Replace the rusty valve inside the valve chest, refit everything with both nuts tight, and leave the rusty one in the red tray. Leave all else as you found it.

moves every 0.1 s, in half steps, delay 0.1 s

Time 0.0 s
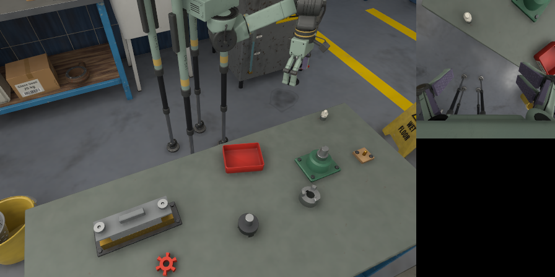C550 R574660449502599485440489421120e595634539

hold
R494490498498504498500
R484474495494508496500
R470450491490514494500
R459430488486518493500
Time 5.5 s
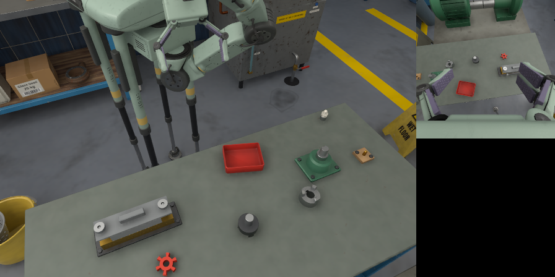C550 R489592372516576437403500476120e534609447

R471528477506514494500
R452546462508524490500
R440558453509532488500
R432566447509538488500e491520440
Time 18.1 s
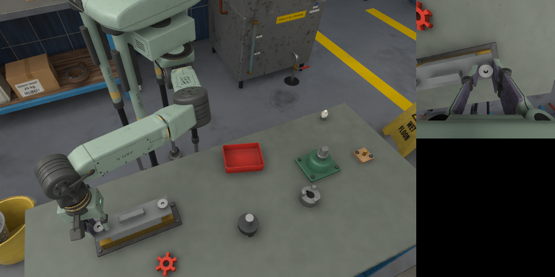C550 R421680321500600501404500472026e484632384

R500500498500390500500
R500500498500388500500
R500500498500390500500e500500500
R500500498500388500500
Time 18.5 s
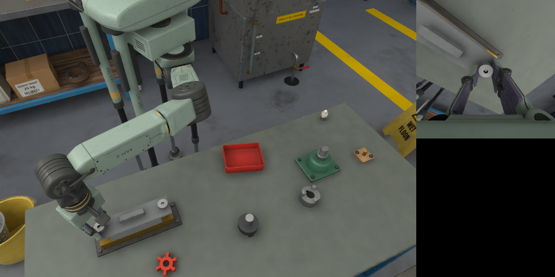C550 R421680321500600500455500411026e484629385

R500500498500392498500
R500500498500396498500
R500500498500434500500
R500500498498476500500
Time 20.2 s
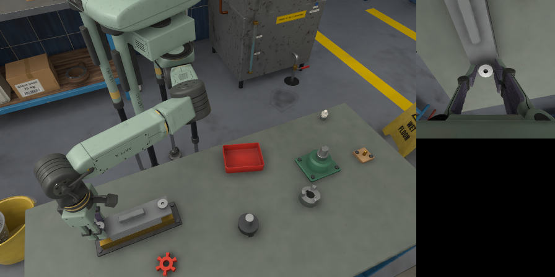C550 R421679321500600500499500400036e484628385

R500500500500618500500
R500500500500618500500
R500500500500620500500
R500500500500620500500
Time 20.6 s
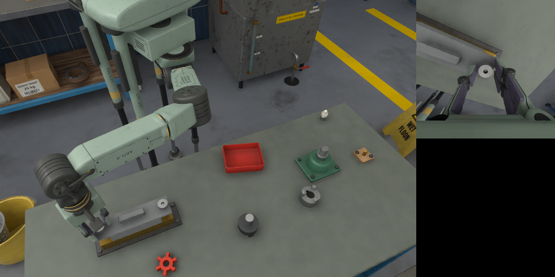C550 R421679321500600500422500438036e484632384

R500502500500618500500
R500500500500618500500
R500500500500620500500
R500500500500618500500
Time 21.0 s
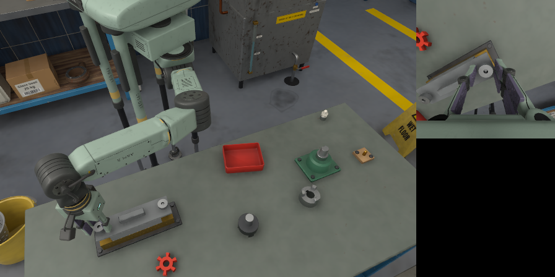C550 R421679321500600500402500522036e485635383

R500500500500618500500
R498500500500620500500
R500500500500620500500
R500500500500618500500
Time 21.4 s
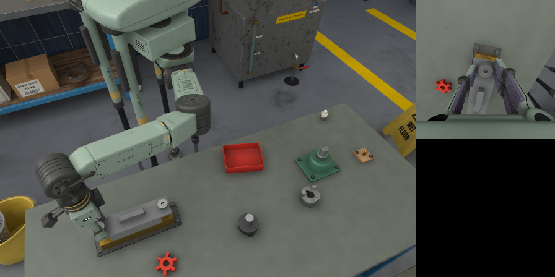C550 R421679321500600500456500590036e485638382

R500500500500616500500
R500500500500616500500
R500500500500618500500
R500500500500618500500
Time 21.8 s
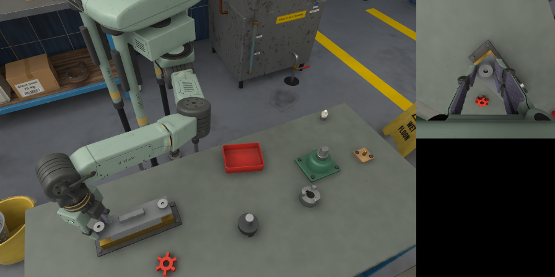C550 R421679321500600500542500591036e485640381

R498500500500618500500
R500500500500618500500e498494500
R500502500500618500500
R500500500500616500500
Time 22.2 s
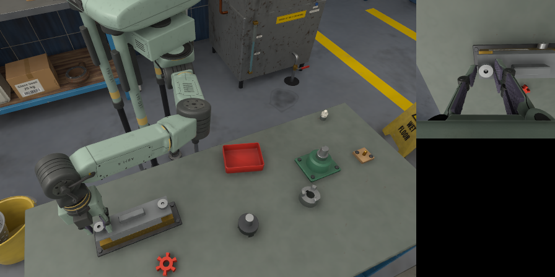C550 R421679321500600500597500525036e485641381

R500500500500618500500
R500500500500608500486
R500500500500566500500
R500500500500526500500
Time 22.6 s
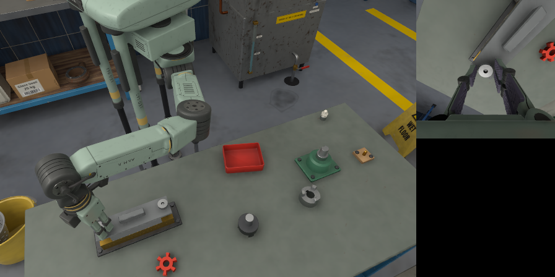C550 R421679321500600500585501447035e485642380

hold
hold
hold
R500500500500492500495
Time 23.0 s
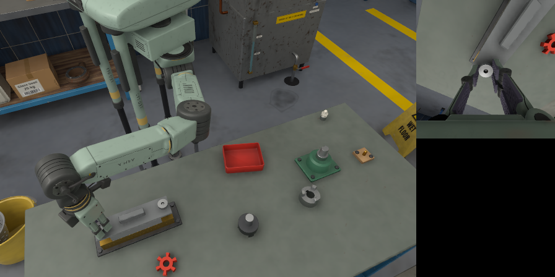C550 R421679321500600500582501442026e485643380

R500500500500452498500
R500500500500412498500
R500500500500394500500
R500500500500390500500
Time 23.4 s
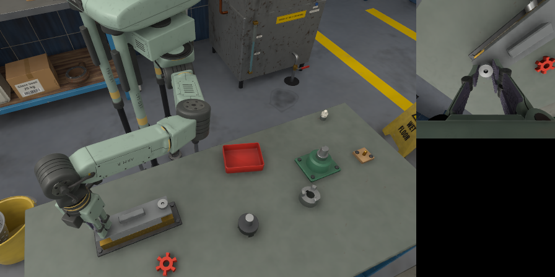C550 R421679321500600500599500483026e485642381

R500500500500392500500
R500500500500390500500
R500500500500388500500
R500500500500390500500
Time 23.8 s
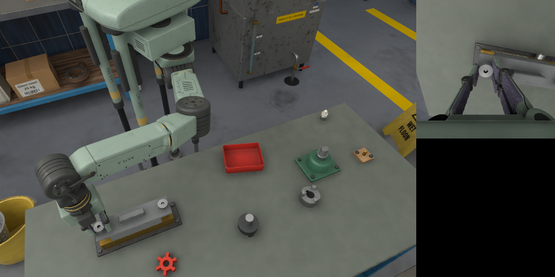C550 R421679321500600500580500560026e485640381

R500500500500388500500
R500500500500390500500
R500500500500392500500
R500500500500392500500
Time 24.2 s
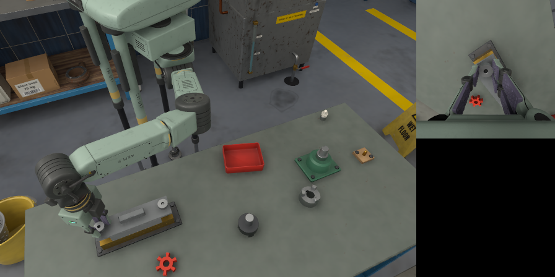C550 R421679321500600500509500600026e485637382

R498500500500390500500
R498500500500388500500
R498500500500388500500
R498500500500392500500
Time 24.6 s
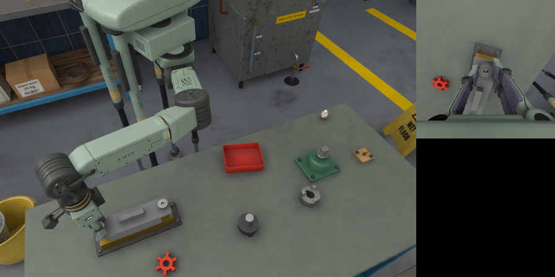C550 R421679321500600500432500573026e485634383

R498500500500392500500
R498500500500390500500
R498500498500390500500
R498500498500388500500
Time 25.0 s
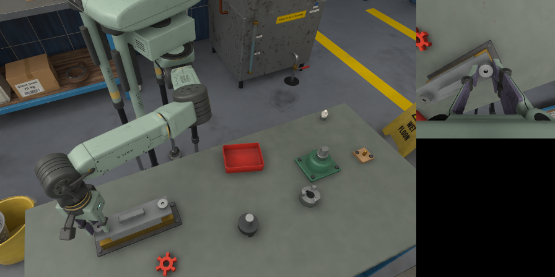C550 R421679321500600500400500501026e485631384

R498500498500390500500e498494502
R500500498500388500500e500502500
R500500498500388500500
R500500498500388500500e498498500
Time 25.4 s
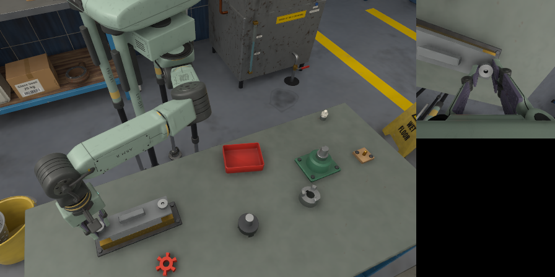C550 R421679321500600500432500427026e484630385

R500500498500390500500e502504498
R500500498500390500500
R500500498500388498500
R500500498500400498500
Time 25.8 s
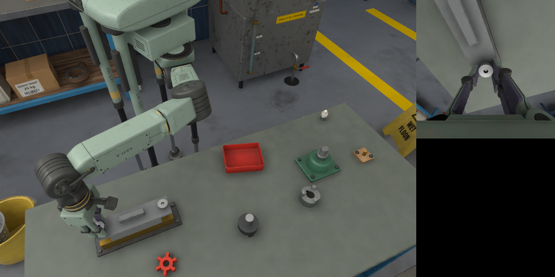C550 R421679321500600500508500400026e484629385

R500500498500434500500
hold
hold
hold
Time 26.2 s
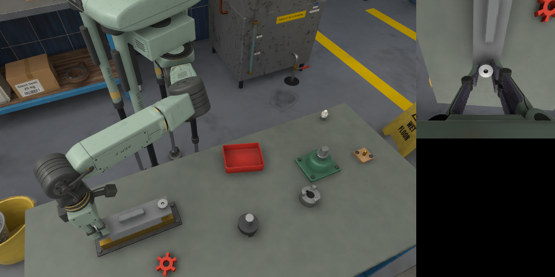C550 R421679321500600500546500411026e483626386

R500500500500500500510
hold
hold
hold
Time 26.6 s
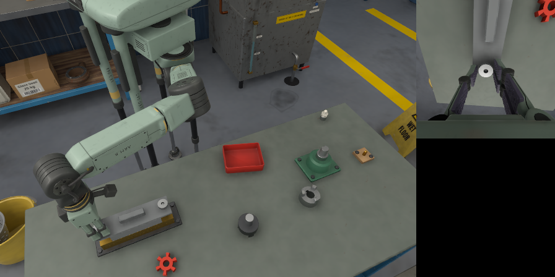C550 R421679321500600500546500411036e483626386

R502500500500526500500
R502500500500570500500
R500500500500600500500
R498500500500608500500
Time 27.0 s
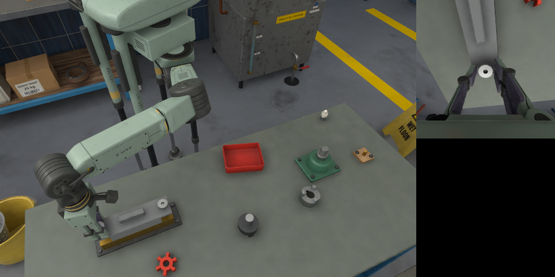C550 R421679321500600500514500401036e484628386

R500500498500610500500
R500500500500608500500
R500500500500608500500
R500500500500610500500
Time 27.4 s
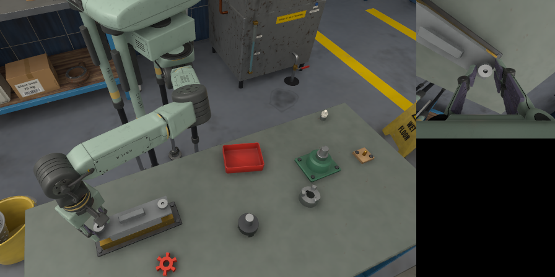C550 R421679321500600500437500423036e484631384

R500500500500612500500
R500502500500610500500
R500500500500612500500
R500500500500608500500
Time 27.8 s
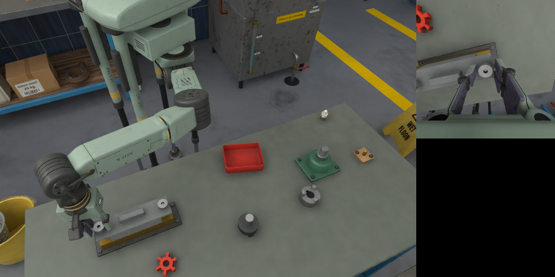C550 R421679321500600500400500495036e485634383

R500500500500610500500
R500500500500608500500
R500500500500608500500
R500502500500608500500
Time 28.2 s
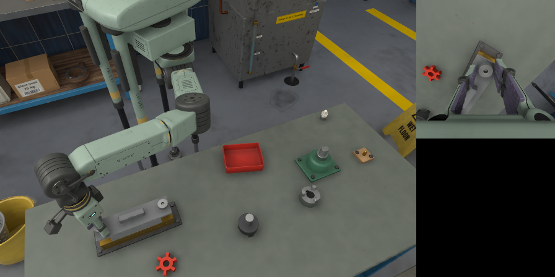C550 R421679321500600500429500570036e485637382

R500500500500608500500
R500500500500610500500
R500500500500610500500
R500500500500610500500
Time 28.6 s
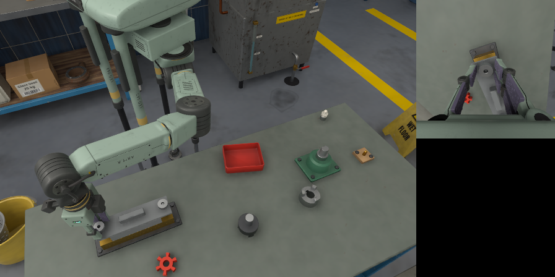C550 R421679321500600500504500600036e485639381

R498500500500608500500
R498500500500610500500
R500500500500612500500
R502500500500610500500e500492502
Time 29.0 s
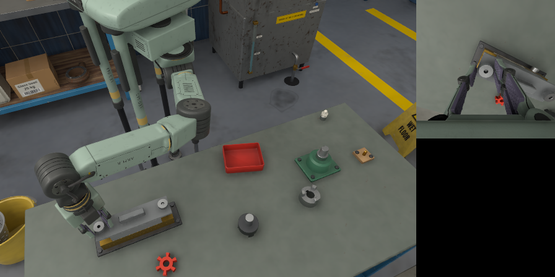C550 R421679321500600500576500565036e485641381

R500500500500608500500
R500500500500610500500
R500500500500612500500
R500500500500610500500
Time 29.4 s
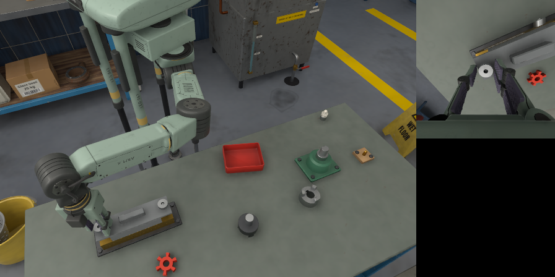C550 R421679321500600500599500489036e485641381

R500500500500586500486
R500502500500542500500
hold
hold
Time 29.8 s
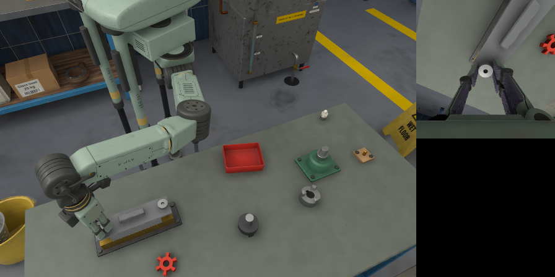C550 R421679321500600500582500442027e485642381

hold
hold
R500498500500476500495
R500498500500432500500
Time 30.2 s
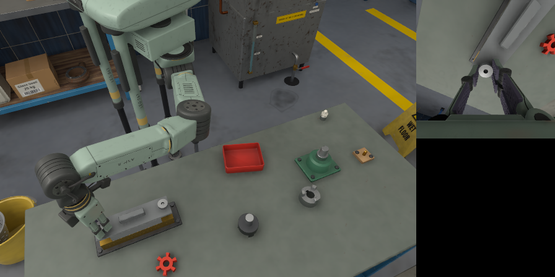C550 R421679321500600500583500445026e485642381

R500498500500400500500
R500498500500390500500
R500498500500390500500
R500498500500390500500
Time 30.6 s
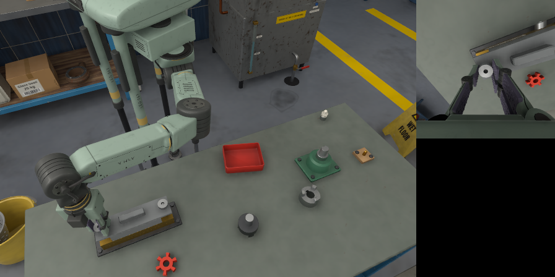C550 R421679321500600500599500514026e485641381

R500498500500390500500
R500498500500390500500
R500498500500388500500
R500498500500390500500
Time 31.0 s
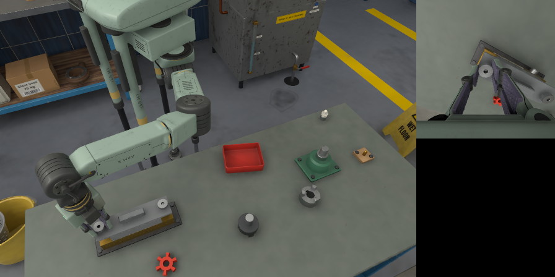C550 R421679321500600500557500582026e485638382

R500498500500390500500
R500498500500388500500
R500498500500388500500
R500498500500390500500
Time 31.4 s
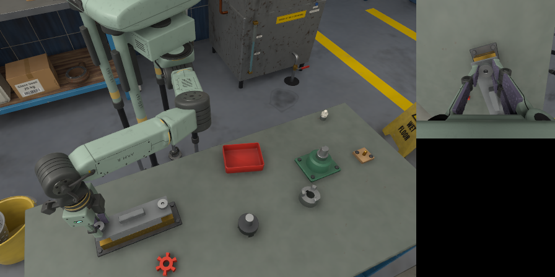C550 R421679321500600500478500598026e485636383

R498498500500390500500
R498498500500390500500
R500498500500390500500
R500498500500388500500
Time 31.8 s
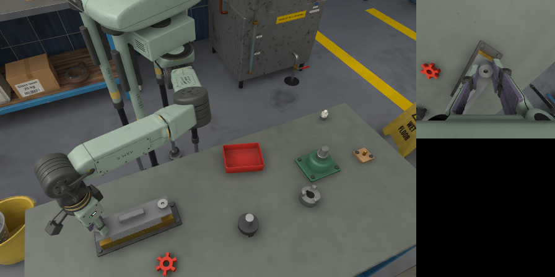C550 R421679321500600500414500550026e485633384

R500498500500388500500
R498498498500390500500
R498498498500388500500
R500498498500390500500e500498500
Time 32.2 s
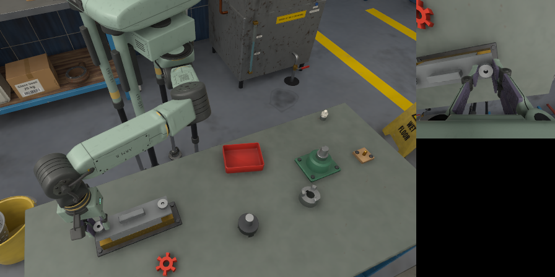C550 R421679321500600500405500469026e484630385

R500498498498392500500e502504498
R500498498500388500500
R500498498500390500500e498502498
R500498498500390498500
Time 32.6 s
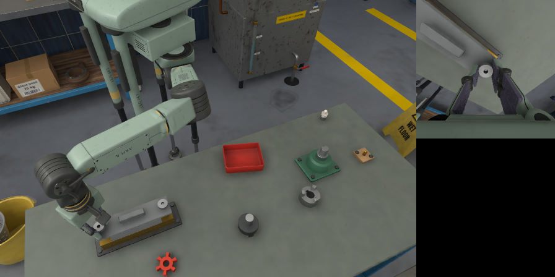C550 R421679321500600500458500409026e484629385

R500498498500392500500e498494502
R500498498500388500500
R500498498500416498500
R500498500500460500500
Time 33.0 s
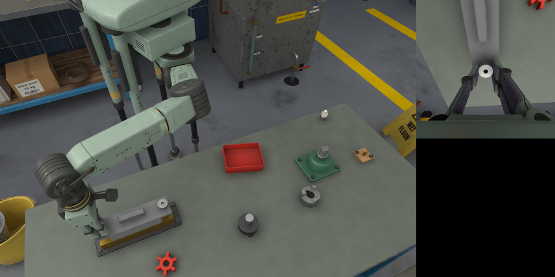C550 R421679321500600500537500407026e484628386

R500498500500490500500
hold
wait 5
R500496500500500500510
hold
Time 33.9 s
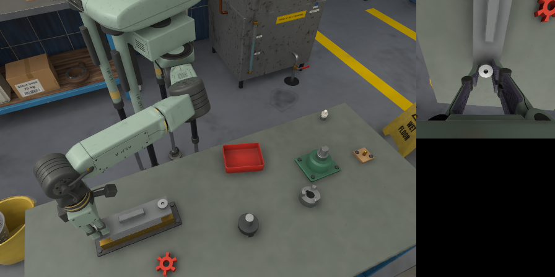C550 R421679321500600500546500411026e483627386

hold
hold
hold
hold
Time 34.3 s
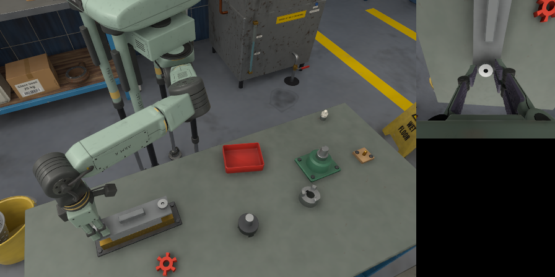C550 R421678321500600500546500411036e483627386

R500502500500526500500
R500502500500572500500
R500500500500606500500
R500500500500616500500
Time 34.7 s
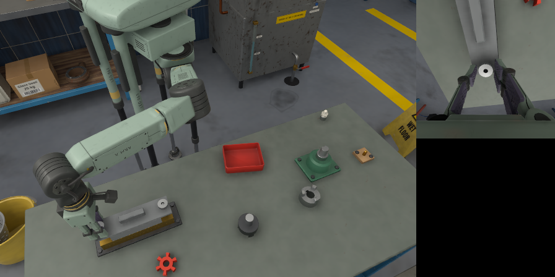C550 R421679321500600500512500401036e483628385

R500500500500618500500
R500500500500618500500
R500500500500616500500
R500500500500618500500
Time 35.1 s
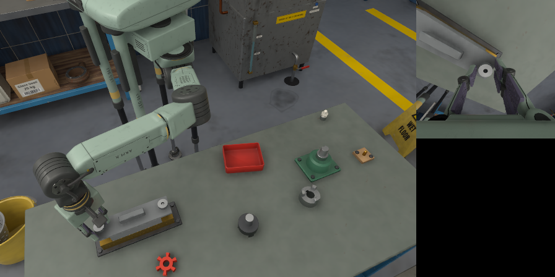C550 R421678321500600500431500427036e484632384

R500502500500618500500
R500500500500616500500
R500500500500616500500
R500500500500618500500
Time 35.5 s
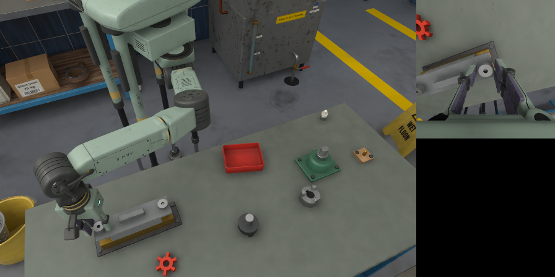C550 R421678321500600500400500507036e484635383

R500500500500618500500
R500500500500620500500
R500502500500616500500
R500500500500618500500
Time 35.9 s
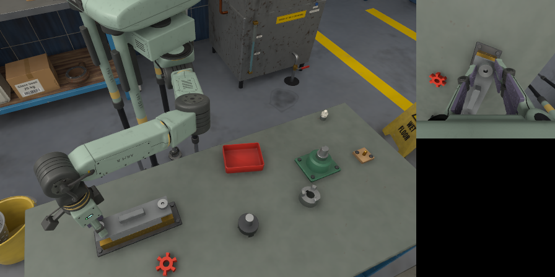C550 R421679321500600500442500581036e485637382

R500500500500616500500
R500500500500616500500
R500500500500618500500
R500500500500616500500
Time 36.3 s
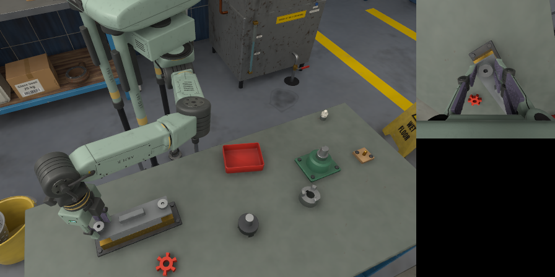C550 R421679321500600500525500597036e485640381

R500500500500618500500
R500500500500616500500e498494500
R500500500500618500500
R500500500500616500500
